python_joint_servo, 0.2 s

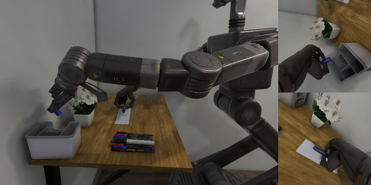R joints 61 5 -64 86 19 -88 61, 549 51 787, 0 0 -100, 100 3 0, 4, tips 18 32 107, 19 58 108, 6 45 63, -10 43 56, -22 42 50. L joints 81 32 -56 38 98 -57 -109, 753 318 882, 66 11 -74, -10 99 7, 4, tips 17 -33 107, 19 -58 109, 7 -46 63, -10 -43 56, -22 -42 51. Torso joints 220. Camera 460 786 1087, 2 -96 -27, -100 -3 3
right.servo_j([1.071, 0.091, -1.122, 1.505, 0.330, -1.544, 1.069])
right.gripper.move(0.004)
right.move_thumb(0.018, 0.032, 0.107)
right.move_index(0.019, 0.058, 0.108)
right.move_middle(0.006, 0.045, 0.063)
right.move_ring(-0.010, 0.043, 0.056)
right.move_little(-0.022, 0.042, 0.050)
left.servo_j([1.410, 0.565, -0.969, 0.670, 1.706, -1.002, -1.905])
left.gripper.move(0.004)
left.move_thumb(0.017, -0.033, 0.107)
left.move_index(0.019, -0.058, 0.109)
left.move_middle(0.007, -0.046, 0.063)
left.move_ring(-0.010, -0.043, 0.056)
left.move_little(-0.022, -0.042, 0.051)
torso.move(0.220)

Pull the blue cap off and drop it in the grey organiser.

right.servo_j([1.053, 0.090, -1.131, 1.481, 0.314, -1.511, 1.071])
right.gripper.move(0.000)
right.move_thumb(0.019, 0.041, 0.104)
right.move_index(0.020, 0.048, 0.102)
right.move_ring(-0.011, 0.043, 0.056)
right.move_little(-0.021, 0.042, 0.050)
left.servo_j([1.370, 0.549, -0.953, 0.646, 1.709, -0.975, -1.946])
left.gripper.move(0.000)
left.move_thumb(0.017, -0.038, 0.103)
left.move_index(0.020, -0.048, 0.103)
left.move_middle(0.007, -0.045, 0.063)
